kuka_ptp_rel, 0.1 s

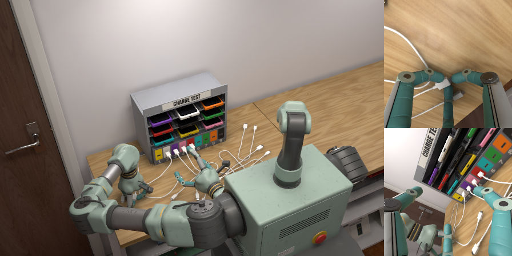R joints 29 5 -79 118 -23 -103 -83, 463 79 139, 99 14 -1, -1 0 -100, 110, tips 0 -63 147, 55 32 146, -55 31 147. L joints 68 49 -80 95 106 -102 48, 501 299 0, 0 0 -100, -88 48 0, 18, tips 0 17 132, 16 -8 132, -15 -8 133. Torso joints 392. Base. Camera -544 495 1253, 69 -30 -66, -42 -91 -3

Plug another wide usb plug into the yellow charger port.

R: GRIP(110.6)
L: GRIP(1.7)
